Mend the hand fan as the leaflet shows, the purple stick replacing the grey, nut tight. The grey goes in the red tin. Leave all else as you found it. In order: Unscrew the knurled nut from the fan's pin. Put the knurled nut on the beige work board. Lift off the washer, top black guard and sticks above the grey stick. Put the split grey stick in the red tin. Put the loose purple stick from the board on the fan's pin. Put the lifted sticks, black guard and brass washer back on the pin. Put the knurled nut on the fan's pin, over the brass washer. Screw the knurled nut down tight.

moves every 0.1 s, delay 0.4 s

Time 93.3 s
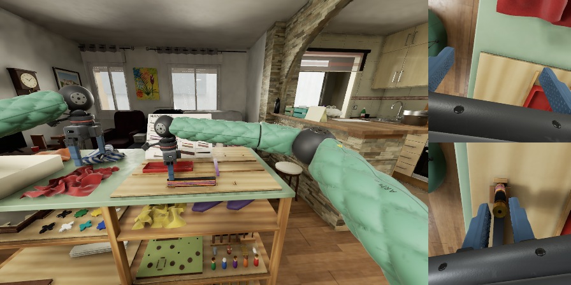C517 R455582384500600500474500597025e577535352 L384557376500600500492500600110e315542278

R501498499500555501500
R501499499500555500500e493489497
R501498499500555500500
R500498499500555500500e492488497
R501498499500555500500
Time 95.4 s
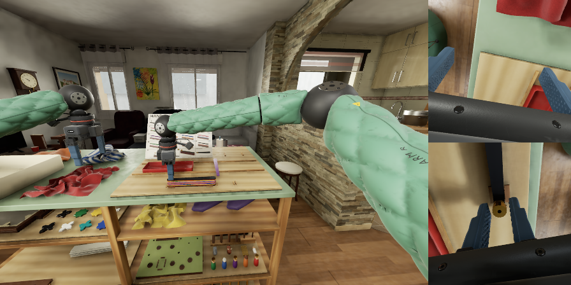C517 R455581384500600500522500402022e573505342 L384556376500600500492500600110e315542279

R501498499500477500500
R501498499500453500500
R501499499500445500500e499527513
R501499499500446500500
R500498498500446500500e497524510
R500498498500446500500
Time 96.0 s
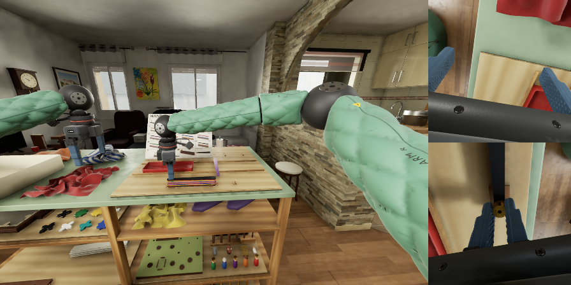C517 R455581384500600501535501406015e574506343 L384556376500600500492500600110e315542279

R501498499500445500500e496523509
R501499499500445500500
R501499498500445500500e495522508
R501499499500444500500
R500498499500444500500e494520507
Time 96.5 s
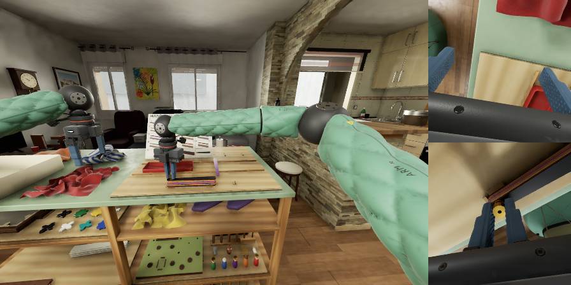C517 R455581384500600500598500483015e576518347 L384556376500600500492500600110e315542279

R501498499500445500500
R501498498500445500500e495516505
R501499499500446500500
R500498499500445500500e493516505
R501499499501445500500
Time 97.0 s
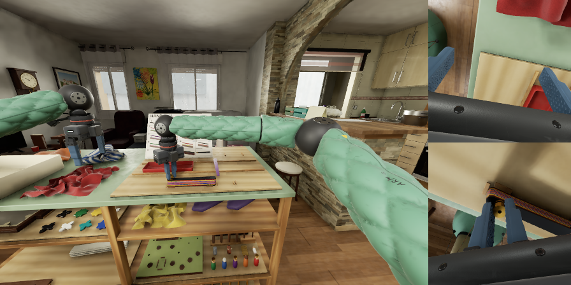C517 R455581384500600500565500576015e577528350 L384556376500600500492500600110e315542278

R501499498501446500500e494515504
R501499498500446500500
R500498499500445500500e492514504
R501498499500445500500
R501498499500445500500e494512503
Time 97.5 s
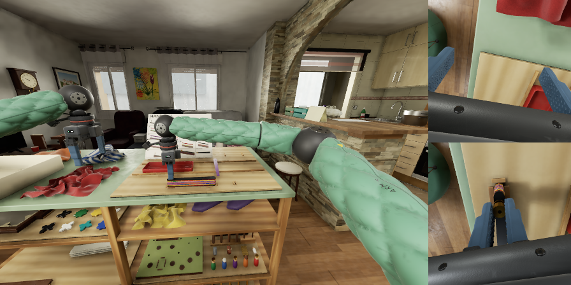C517 R455582384500600500466500594015e577535352 L384557376500600500492500600110e315542278

R501498499500446500500
R501498499501445500500e493512503
R501499499501445500500
R501498498500446500500e495510502
R501498498500448500500
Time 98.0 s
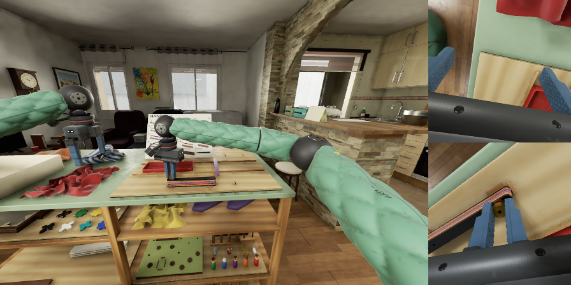C517 R455581384500600500400500508015e577542354 L384557376500600500492500600110e315542278

R501498499500463500500
R501499499500480500510
R501498499500493500500
hold
hold
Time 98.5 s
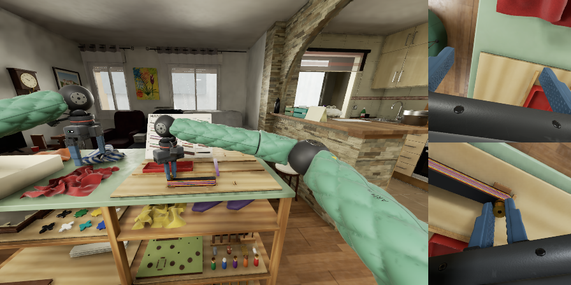C517 R455581384500600500433500426015e576546354 L384557376500600500492500600110e315542278

hold
hold
R500499499500523500500e495497500
R500499499500546500500
R501498498500555500500
R502498498500554500500e497493499
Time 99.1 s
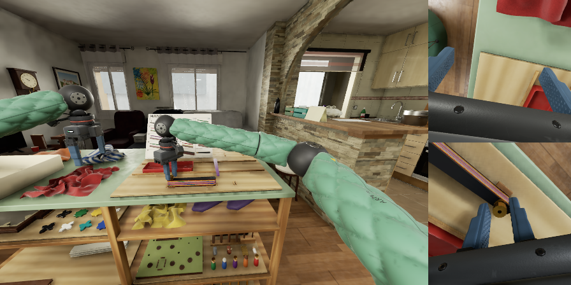C517 R455581384500600500447500415025e576547355 L384557376500600500492500600110e315542278

R501498499501554500500
R501498499501554500500
R501499499500554500500e495495500
R501498499500555500500
R501497499500554500500e495492499
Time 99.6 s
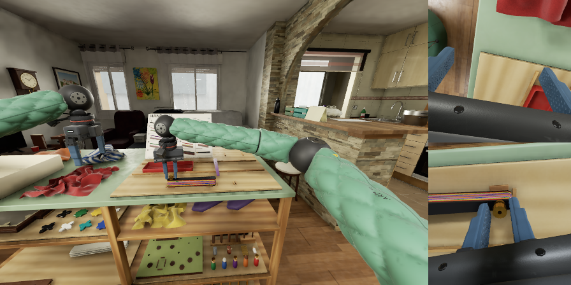C517 R455581384500600500401500486025e577543354 L384556376500600500492500600110e315542278

R501499499500555501500
R501499499500554500500e495493499
R501498499500555500500
R500497498501555500500e494490498
R501499498500555500500
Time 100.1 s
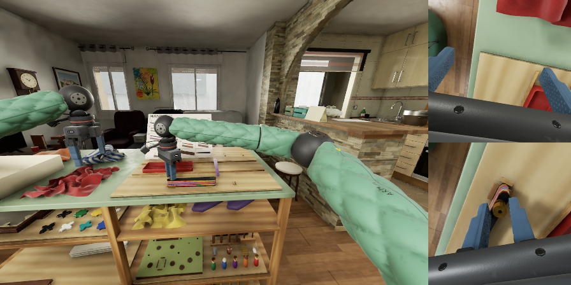C517 R455582384500600500437500578025e577538353 L384557376500600500492500600110e315542278

R500498499500555500500e494490498
R501499499500554501500
R501498499500555500500e494488497
R501498499500555500500
R500497498500555500500e493488497
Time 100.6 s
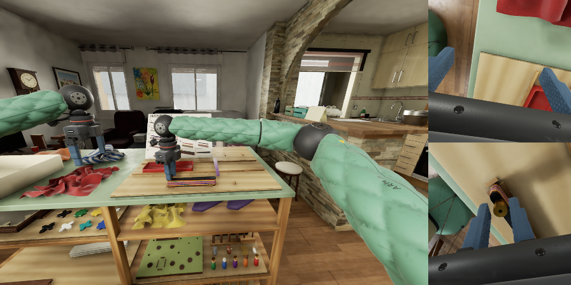C517 R455581384500600500536500593025e577531351 L384556376500600500492500600110e315542279

R501498499501555500500
R501498499501555500500e493486496
R501499499500556501500
R501498499500554501500e492486495
R501498499500554500500
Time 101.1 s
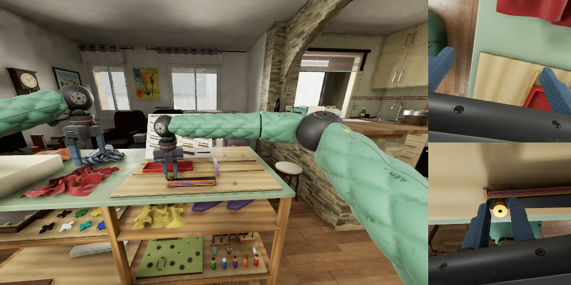C517 R455581384500600500599500517025e577523349 L384557376500600500492500600110e315542278

R501498498500555500500e489483494
R501498498500552500500
R501498499501536500500
R501499499501518500500
R501498499500508501500
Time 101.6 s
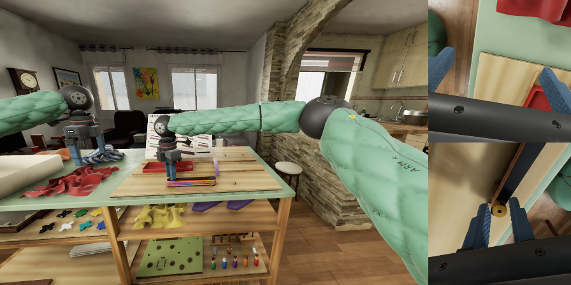C517 R455581384500600500564500423025e575513345 L384556376500600500492500600110e315542279

hold
hold
R500498499500499500475
hold
hold
